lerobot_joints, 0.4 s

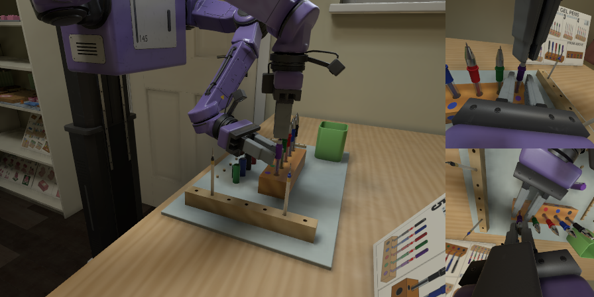R joints 108 34 61 95 -52 -84 -118, 525 -142 152, 0 0 -100, -28 96 0, 12. L joints 88 -12 46 90 -26 94 104, 512 -139 94, 93 -31 -20, -31 -95 0, 24. Torso joints 766. Base. Camera 630 -701 333, -36 86 -37, 92 39 2
{"right_j1.pos": 107.7, "right_j2.pos": 33.5, "right_j3.pos": 61.0, "right_j4.pos": 94.5, "right_j5.pos": -52.0, "right_j6.pos": -83.6, "right_j7.pos": -117.6, "right_grip.pos": 12, "left_j1.pos": 87.8, "left_j2.pos": -12.0, "left_j3.pos": 45.7, "left_j4.pos": 89.9, "left_j5.pos": -25.6, "left_j6.pos": 94.4, "left_j7.pos": 104.3, "left_grip.pos": 25, "t1.pos": 766.0, "forward.pos": 0.0, "left.pos": 0.0, "turn_left.pos": 0.0}

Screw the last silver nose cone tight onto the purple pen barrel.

{"right_j1.pos": 106.9, "right_j2.pos": 33.3, "right_j3.pos": 60.7, "right_j4.pos": 94.3, "right_j5.pos": -52.9, "right_j6.pos": -82.6, "right_j7.pos": -117.9, "right_grip.pos": 0, "left_j1.pos": 87.4, "left_j2.pos": -11.9, "left_j3.pos": 45.9, "left_j4.pos": 88.7, "left_j5.pos": -25.4, "left_j6.pos": 93.1, "left_j7.pos": 104.5, "left_grip.pos": 25, "t1.pos": 766.1, "forward.pos": 0.0, "left.pos": 0.0, "turn_left.pos": 0.0}
